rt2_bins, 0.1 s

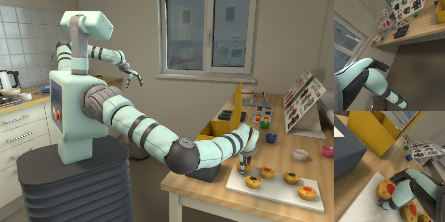R 510 -441 26, 0 0 -100, 90 43 0, 37, tips 13 13 104, 18 63 105, 4 64 105. L 439 349 253, 0 0 -100, -100 0 0, 81, tips 13 10 103, 18 -89 104, 3 -90 105. Base. Camera -186 -941 515, 53 79 -29, 83 -56 -2

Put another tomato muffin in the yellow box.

0 128 128 138 128 128 128 194 128 127 128 128 128 128 128 128 128 128 128 128 128 128 128 0 128 128 128 128 128 128 128 128 128 128 128 128
